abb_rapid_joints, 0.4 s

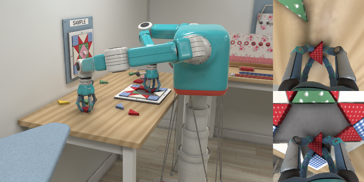R joints 86 40 -96 133 -105 73 32, 267 -118 22, -1 -3 -100, -18 -98 3, 34, tips 0 -26 123, 20 0 122, 0 21 122, -26 0 123. L joints 77 45 -82 78 -92 75 -85, 540 223 13, 0 0 -100, -68 -73 0, 33, tips 0 23 124, 24 0 124, 0 -24 124, -24 0 124. Torso joints 404. Base. Camera 45 1485 535, 18 -93 -31, -98 -19 1
T_ROB_R: MoveAbsJ [85.8,40.0,-95.5,132.9,-104.7,73.3,32.5], vmax, fine, tool0;
T_ROB_R: g_MoveTo 33.7;
T_ROB_R: Set_thumb [0.0,-26.2,122.7];
T_ROB_R: Set_index [20.4,0.0,122.0];
T_ROB_R: Set_middle [0.0,20.9,122.3];
T_ROB_R: Set_ring [-25.6,0.0,123.0];
T_ROB_L: MoveAbsJ [77.3,45.0,-82.3,77.6,-91.8,74.7,-84.8], vmax, fine, tool0;
T_ROB_L: g_MoveTo 33.4;
T_ROB_L: Set_thumb [0.0,22.5,123.5];
T_ROB_L: Set_index [24.4,0.0,123.8];
T_ROB_L: Set_middle [0.0,-24.3,123.8];
T_ROB_L: Set_ring [-23.8,0.0,123.5];
Set_torso [404.0];
Set_base [0.0,0.0,0.0];

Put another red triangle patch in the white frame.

T_ROB_R: MoveAbsJ [90.1,32.1,-95.7,126.2,-94.6,81.3,31.8], vmax, fine, tool0;
T_ROB_R: g_MoveTo 47.7;
T_ROB_R: Set_thumb [0.0,-30.7,122.6];
T_ROB_R: Set_index [29.4,0.0,122.3];
T_ROB_R: Set_middle [0.0,29.9,122.6];
T_ROB_R: Set_ring [-30.6,0.0,122.2];
T_ROB_L: MoveAbsJ [77.3,45.0,-82.3,77.7,-91.8,74.7,-84.7], vmax, fine, tool0;
T_ROB_L: g_MoveTo 13.4;
T_ROB_L: Set_thumb [0.0,0.0,109.7];
T_ROB_L: Set_index [-9.1,0.0,102.1];
T_ROB_L: Set_middle [0.0,9.7,102.1];
T_ROB_L: Set_ring [8.0,0.0,103.9];
